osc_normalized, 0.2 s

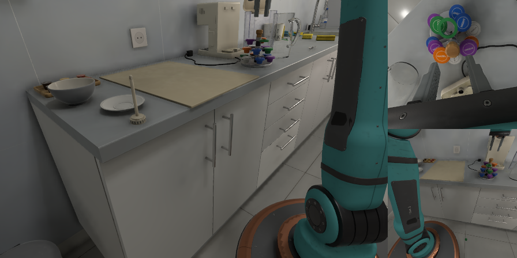R 531 -509 1065, 1 0 -100, 51 86 0, 40. Camera 109 511 1085, 55 -69 -47, -79 -61 -3

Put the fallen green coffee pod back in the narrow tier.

[0.000, 0.002, 0.002, 0.000, 0.000, 0.000, 0.27]
